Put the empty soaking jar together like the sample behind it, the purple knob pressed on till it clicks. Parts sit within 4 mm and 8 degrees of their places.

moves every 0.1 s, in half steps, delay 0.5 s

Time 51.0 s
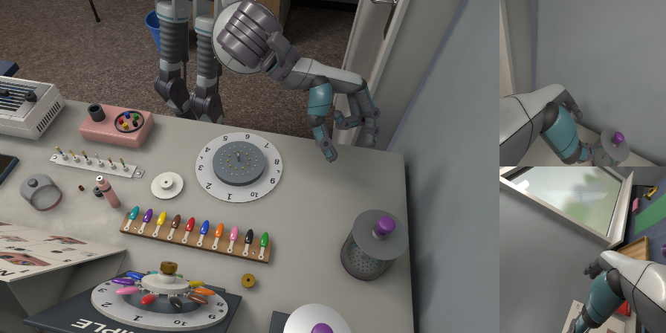C554 R339578403525495403404513475119t521486652i530630654m506630655e357634562 L545615345528570434408500461038t522482653i521402655m509445592e496636469

hold
hold
hold
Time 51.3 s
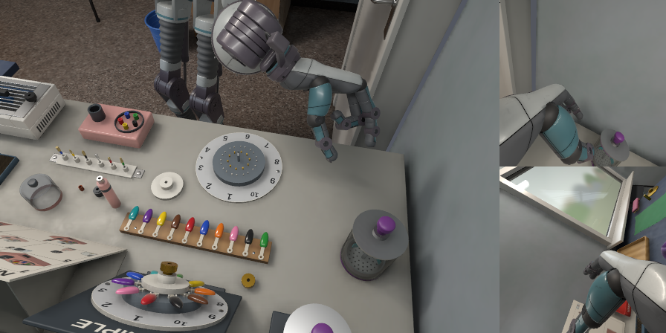C554 R339578403525495403404513475119t521486652i530630654m506630655e357634562 L545615345528570434408500461038t522482653i521402655m509445592e496636469

done
